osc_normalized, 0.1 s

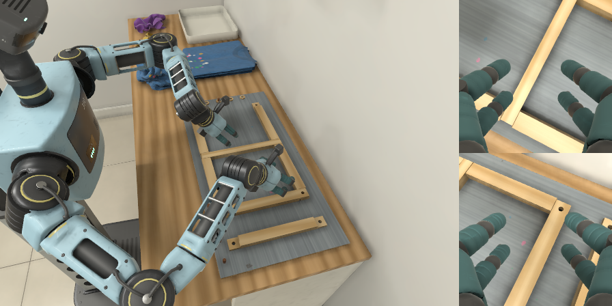R 612 -133 136, 61 35 -71, 50 -87 0, 55, tips 19 -36 131, 19 36 131, -19 36 131, -19 -36 131. L 495 73 133, 47 28 -84, 50 -86 0, 47, tips 19 32 131, 19 -32 131, -19 -32 131, -19 33 131. Base. Camera 370 -592 798, 14 65 -75, 98 -20 1

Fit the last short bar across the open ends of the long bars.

[0.000, 0.000, 0.000, 0.000, 0.000, 0.000, 0.01, 0.000, 0.000, 0.000, 0.000, 0.000, 0.000, 0.000, 0.000, 0.000, 0.000, 0.000, 0.000, 0.000, 0.000, 0.000, 0.000, 0.000, 0.000, 0.15, 0.000, 0.000, 0.000, 0.000, 0.000, 0.000, 0.000, 0.000, 0.000, 0.000, 0.000, 0.000, -0.013, -0.122, 0.054]
